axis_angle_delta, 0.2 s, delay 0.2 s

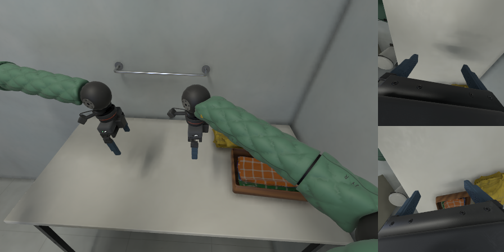R 731 -100 233, 8 1 -100, 90 43 8, 108. L 611 155 232, 14 -10 -98, 90 43 9, 108. Base. Camera 265 -315 745, 68 36 -64, 48 -88 2

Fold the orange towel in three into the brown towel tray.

right position: -1.2 2.8 0.0; rotation: 0.94 0.31 0.16 1.0
left position: -1.3 2.8 0.0; rotation: 0.73 0.56 -0.39 0.3
base: 0.0 0.0 0.0
